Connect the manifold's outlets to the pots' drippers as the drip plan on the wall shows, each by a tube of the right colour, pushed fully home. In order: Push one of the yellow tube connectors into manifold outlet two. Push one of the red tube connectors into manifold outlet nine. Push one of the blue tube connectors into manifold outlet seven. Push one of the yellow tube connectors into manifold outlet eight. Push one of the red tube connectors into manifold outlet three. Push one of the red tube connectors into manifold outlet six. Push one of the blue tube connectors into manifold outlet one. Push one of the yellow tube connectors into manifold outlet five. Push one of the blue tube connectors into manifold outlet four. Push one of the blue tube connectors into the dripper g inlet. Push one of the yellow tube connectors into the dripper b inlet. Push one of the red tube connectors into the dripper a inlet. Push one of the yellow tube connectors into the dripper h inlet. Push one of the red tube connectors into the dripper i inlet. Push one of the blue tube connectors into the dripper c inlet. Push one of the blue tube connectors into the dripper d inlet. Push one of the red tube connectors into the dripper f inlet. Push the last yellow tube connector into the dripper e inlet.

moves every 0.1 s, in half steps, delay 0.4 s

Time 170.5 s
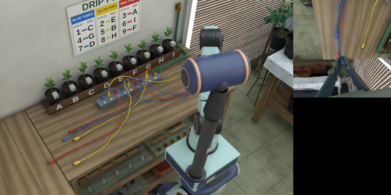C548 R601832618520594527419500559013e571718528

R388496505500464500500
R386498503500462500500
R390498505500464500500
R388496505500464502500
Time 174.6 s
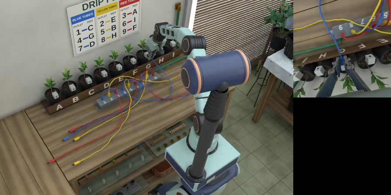C548 R514841642481594527419501442013e559742547

hold
hold
hold
R502498498
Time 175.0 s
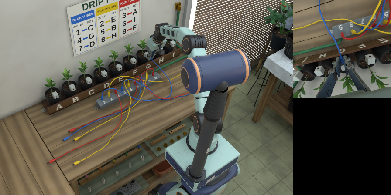C548 R514841642481594528419501442013e559741547

R502492498
R504480496
R505456489500496500500
R506438481500492500500
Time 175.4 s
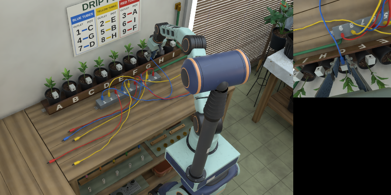C548 R514841641482595527419501442026e559741547

R498434464500486500500
R487448445500482500500
R470472425498480500500
R457492412498480500500
